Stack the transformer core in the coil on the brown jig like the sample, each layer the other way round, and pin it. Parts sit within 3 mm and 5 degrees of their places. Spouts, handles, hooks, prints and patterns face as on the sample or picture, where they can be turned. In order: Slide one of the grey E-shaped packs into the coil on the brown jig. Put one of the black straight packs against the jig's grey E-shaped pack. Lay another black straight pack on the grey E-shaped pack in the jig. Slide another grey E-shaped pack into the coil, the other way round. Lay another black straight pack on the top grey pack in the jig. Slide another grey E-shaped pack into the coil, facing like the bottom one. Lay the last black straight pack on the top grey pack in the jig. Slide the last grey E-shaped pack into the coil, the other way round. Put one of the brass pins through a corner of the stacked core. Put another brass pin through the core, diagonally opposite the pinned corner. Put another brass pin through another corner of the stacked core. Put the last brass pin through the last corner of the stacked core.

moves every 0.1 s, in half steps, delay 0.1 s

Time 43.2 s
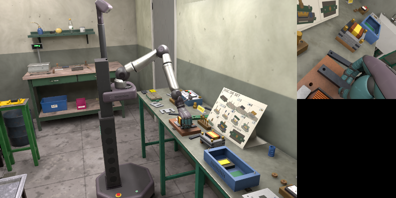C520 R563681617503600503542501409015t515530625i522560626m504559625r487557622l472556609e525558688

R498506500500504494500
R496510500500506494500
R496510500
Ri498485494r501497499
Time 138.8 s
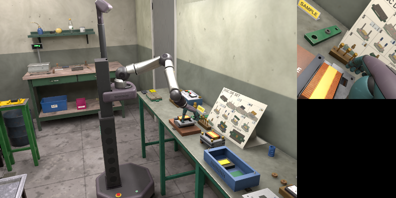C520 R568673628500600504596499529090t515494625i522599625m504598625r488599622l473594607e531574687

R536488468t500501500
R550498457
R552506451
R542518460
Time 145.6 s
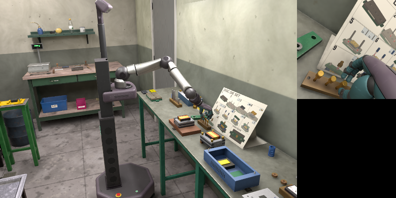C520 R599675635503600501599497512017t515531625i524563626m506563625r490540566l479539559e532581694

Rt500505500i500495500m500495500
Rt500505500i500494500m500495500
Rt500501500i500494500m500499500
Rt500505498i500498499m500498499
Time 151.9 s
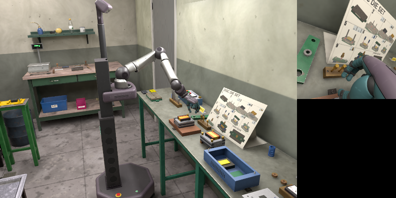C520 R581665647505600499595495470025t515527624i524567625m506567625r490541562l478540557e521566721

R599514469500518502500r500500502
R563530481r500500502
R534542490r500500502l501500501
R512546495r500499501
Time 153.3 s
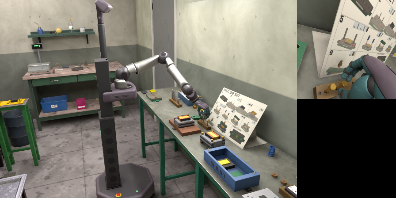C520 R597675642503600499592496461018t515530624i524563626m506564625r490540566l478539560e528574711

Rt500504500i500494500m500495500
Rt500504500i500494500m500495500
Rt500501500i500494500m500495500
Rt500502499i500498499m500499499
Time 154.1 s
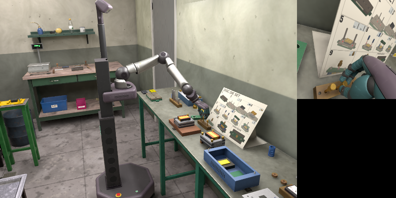C520 R597675642503600499592496461006t515535624i524555625m506557625r490540565l479539558e528574711

R498490500i498491496m500491496r500500497l501501497e498500506
R498476500r500500497e496490504
R498458500i498492497r500500497l500500498e492480506
R498446500t501511496i499495498m499494497r500500497l500500498
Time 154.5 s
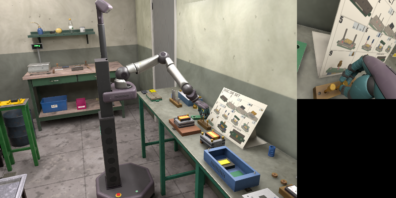C520 R597674642503600498592496461004t515536624i524554625m506557625r490540561l479540555e527574712

R494428498500502500500l500500498
R488404495r500501498l500501498
R465398486500506500500t501511497
R426416472500512500500
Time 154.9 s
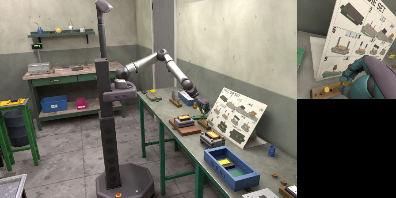C520 R596664642503600498592496460005t515536624i524554625m505557625r490540558l479540552e525567713

R390448458500520500500r499501499l500501499e466442510
R367474449500524500500t501512496i498494498e472456507
R357490445500524500500t501513496m500493498r500501499e480468505
R353496443500524502500t501515495i498493498m500492497r500502499l500501500e484472501
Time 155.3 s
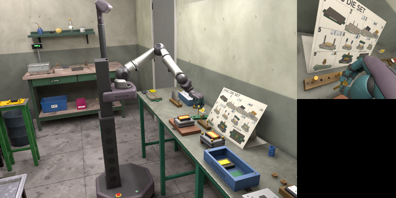C520 R583653637504600498588496453005t515536624i524554625m505557625r490541557l478541551e519557714

R353498443500526502500e490480497
R355500445500526502500i498492497e494486492
R379502452500526500500e500494492
R420508464500526500500e504502494
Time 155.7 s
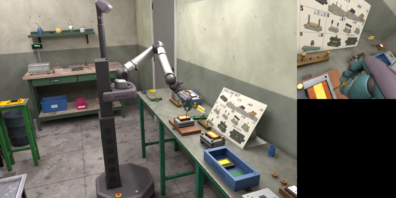C520 R561653629503600498581496442004t515537624i524554626m505557625r490543556l478542551e517554714

R459516478500522500500e508512498
R483528489e514524499
R494530494t500511497i499495498m500493497e514524499
R496522498e512522499
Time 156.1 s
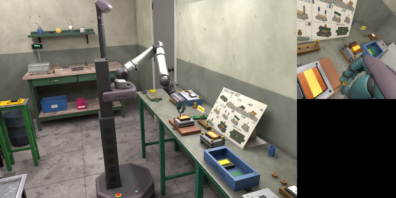C520 R551655624503600497573496432004t515536624i523554625m505557625r490543556l478542551e518555714

hold
Rt501512496
hold
hold
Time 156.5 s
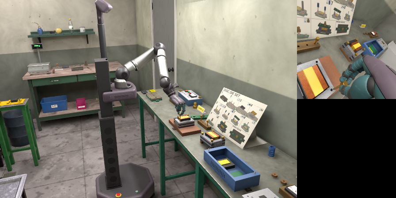C520 R551658624503600497573496431005t515536625i524554625m506557625r490543556l478542551e520557714

R498504500t501513495i499494497
R500508500m500493496
R500514500m500492496
R498518500i498494498
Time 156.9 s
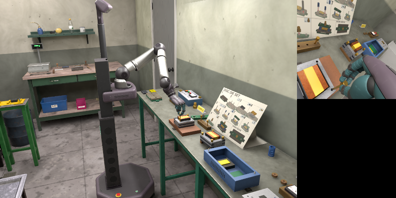C520 R551658624503600497573496431004t515537624i524554625m506557625r490543556l478542551e520558714

R498520502496500498500t500513495
R496522502494500496500t500514495
R496526504494500496500i498493497
R496530502
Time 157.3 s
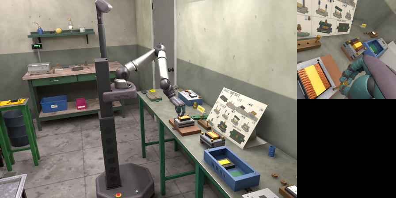C520 R551661624503600496573495432004t515537624i524554625m506557625r490543556l478542551e522561715

R496532500498500498500t501515495m500491496
R496534498
R498534498e514544507
R498534498t501516495
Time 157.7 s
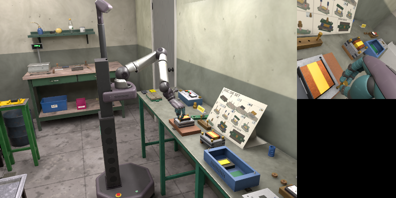C520 R551666625504600494573493432004t515536624i524554625m506557625r490543556l478542551e524568717

R498528500
R500522500
R498514500
hold
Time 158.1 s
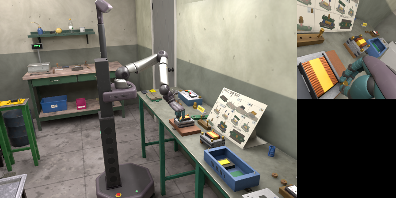C520 R551671625504600494573493432004t515537624i524554625m506557625r490543556l478542551e525573717

hold
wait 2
R498502498t500508498i499496499m500495498
Rt500499500i500499500m500499500
R498500498t500498500i500502500m500502500
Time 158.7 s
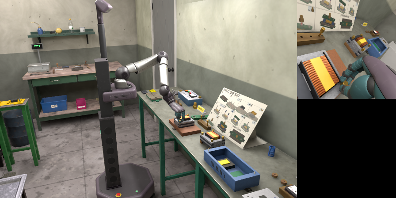C520 R551672625504600494573493432004t515536624i524554625m506557625r490543556l478542551e526574717

R498494500t500496500i500504500m500504500
R498472500t500491500i500511500m500510500r500499502l500499501
R500446502500502500500i500512500m500510500r500497503l501498505
R509430516500510500500t500495500i500508500m500505500r500498506l500499503e460414510
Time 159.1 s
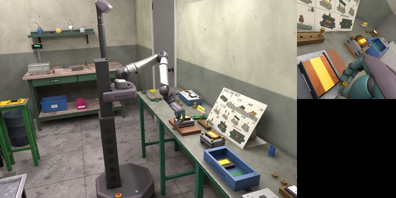C520 R551671625504600494573493432015t515531625i524559625m506563626r490543556l478542551e526573717

R524430531502518500500t500499500r500499504l501499505e447394513
R550448538504526502500m500499500l501499504e448392493
R574472534504530502500i500499500r500500502e455388446
R589490521502528502500r500500502l500499502e462382380
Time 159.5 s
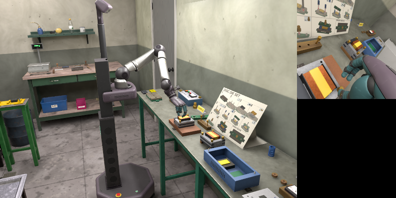C520 R554662628504600495567494426026t515526625i524567625m506568626r490540562l479540557e519559718

R591492509500520500500r500500502e461388330
R586488500500514498500r500500502l500500501e465412320
R580482494500512496500r500500502
R582486494500512498500
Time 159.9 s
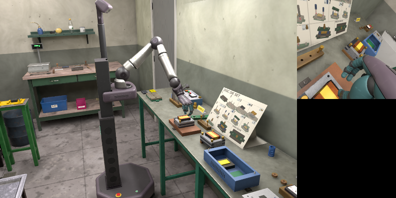C520 R567661631501600496557496418025t515526625i524566625m506567626r490540564l479539559e513542698

R598492491502514500500
R616498488502514500500
R629502483502516500500
R625510484502514500500
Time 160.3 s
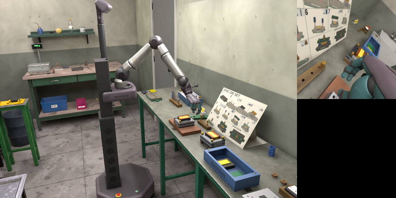C520 R582660629502600496552495414025t515526625i524566625m506567626r490540566l479539559e513542680

R597534487502512500500
R562556491e545578472
R530566494e535564486
R512562497
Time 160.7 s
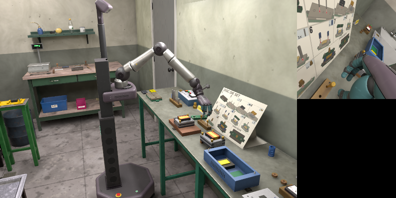C520 R598664627501600496546496411025t515526625i524566625m506567626r490540566l479539559e520553672

R504552500
R500542502
R498526502
hold
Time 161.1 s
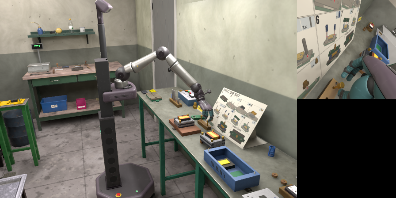C520 R600673626501600497545496411025t515526625i524566625m506567626r490540566l479539559e524560672

R498504500
hold
hold
hold
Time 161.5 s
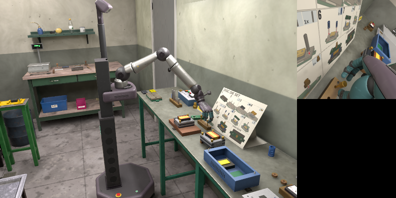C520 R600675627502600497545496411025t515526625i524566625m506567626r490540566l479539559e525561672

Rt500506500i500496500m500495500
hold
Rt500506500i500495500m500494500
Rt500505500i500495500m500494500
Rt500505500i500495500m500494500
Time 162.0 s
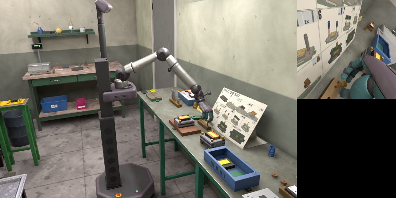C520 R600675627502600497545496411015t515532625i524562625m506562626r490540566l479539559e525562672

Rt500505500i500495500m500494500
Rt500501499i500495500m500499499
Rt500502499i500498500m500498499
Rt500510497i499498499m500495498
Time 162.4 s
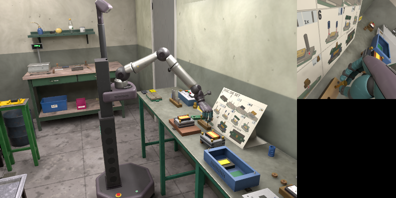C520 R600675627502600497545496411007t515535625i524557626m506557626r490540566l479539559e525562672

Rt501516495i498496498m500493497r500500497l500500497
R498494500l501500497
R498482500t501513496i499494498m500493497r500500497
R498466500r500500497l501501498
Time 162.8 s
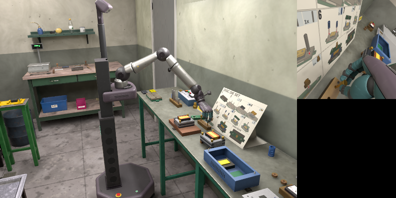C520 R600675627502600497545496411005t515537624i524557626m506557626r490540563l479539557e525562672

R498450500l501500498
R496436500r500500497l500500498
R492416500500502500500r500500497l500500498
R482400503500506500500
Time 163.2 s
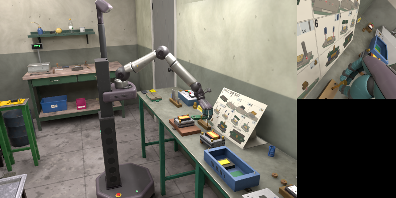C520 R600669627502600496545496411005t515537624i524557626m506557626r490540560l479539555e523557672

R448408509502520500500r500501498l500501498
R415430514502532500500e453428526
R389460520500542500500e458436536
R383480522500544500500r499501499l500501499
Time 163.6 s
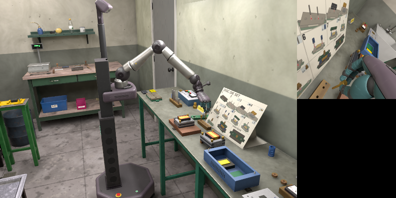C520 R595655627502600497538496408005t515537624i524557626m506557626r490541558l479540552e516547674

R395498519500540502500t501515495i498493497m499492496
R413510514500534502500t501517494i498492497m499491496r500501499l500501499
R442524511500522502500r500501499
R468530506t501515495i498493497m500492496
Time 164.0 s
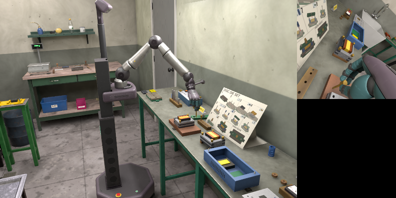C520 R578654631501600497517497402005t515537624i524557625m506557626r490542557l478542551e511540679

R486526503t501512496i499494498m500493497r500501499
hold
hold
hold
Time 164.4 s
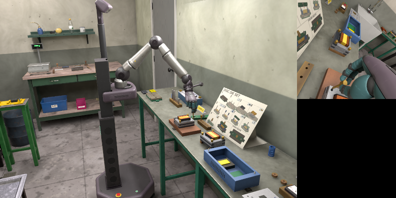C520 R575658631500600497512497401005t515537624i524557625m506557626r490543556l478542551e513541681

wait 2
R496500500
R494500498
R492504498
R494506498
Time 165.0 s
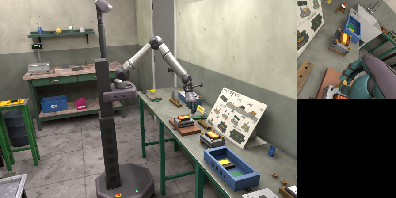C520 R574658631500600497512497401005t515537624i524557625m506557626r490543556l478542551e513541681

R496512500
R498516502498500502500
R500518504496500504500
R504518506492500506500
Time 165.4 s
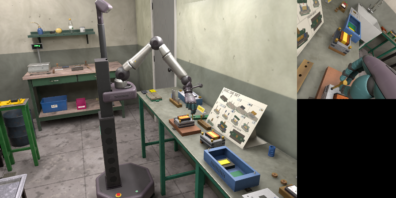C520 R574660631499600496512496401005t515537624i524557625m506557626r490543556l478542551e514542681

R504522506492500506500
R502528506492500506500
R502532504
R500534502
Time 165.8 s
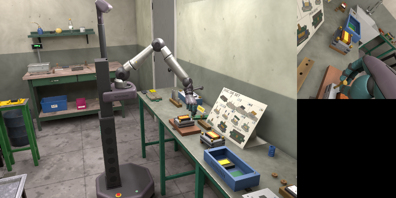C520 R575664632496600492512493401005t515537624i524557625m506557626r490543556l478542551e517546683

R498536500
R498534500
R498530500e514522497
R498524500
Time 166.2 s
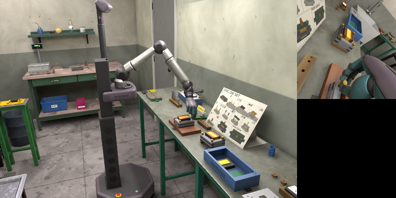C520 R575670632495600492512492401005t515537624i524557625m506557626r490543556l478542551e520550684

hold
hold
R498502500
hold
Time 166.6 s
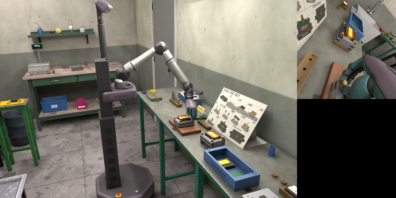C520 R575672632495600492512492401005t515537624i524557625m506557626r490543556l478542551e521552684

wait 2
R498500500t501510497i498495498m500494497
Rt500504499i499498499m500498499
Rt500499500i500501500m500501500
R498494500t500497500i501503500m500503500
R500472500500502500500t500496500i500504500m500504500
R506448506500504500500t500490500i500510500m500510500r500500503l500499503
